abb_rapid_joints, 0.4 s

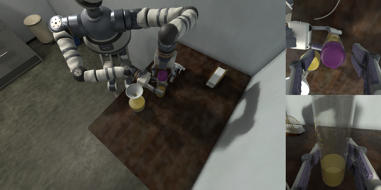R joints 85 -11 83 85 -14 42 84, 405 318 77, 55 82 -17, 83 -56 1, 50. L joints -42 120 -94 99 107 107 -162, 400 313 200, 1 0 -100, 39 92 0, 80. Torso joints 390. Camera 778 205 737, -46 0 -89, 10 99 -6
T_ROB_R: MoveAbsJ [84.6,-10.7,83.4,85.1,-14.4,42.3,84.0], vmax, fine, tool0;
T_ROB_R: g_MoveTo 50.4;
T_ROB_L: MoveAbsJ [-42.3,119.5,-94.1,99.4,106.6,106.7,-162.0], vmax, fine, tool0;
T_ROB_L: g_MoveTo 80.3;
Set_torso [390.0];

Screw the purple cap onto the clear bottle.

T_ROB_R: MoveAbsJ [84.6,-10.7,83.3,85.1,-14.5,42.3,84.0], vmax, fine, tool0;
T_ROB_R: g_MoveTo 40.8;
T_ROB_L: MoveAbsJ [-40.2,119.4,-96.9,99.9,107.1,105.4,-121.5], vmax, fine, tool0;
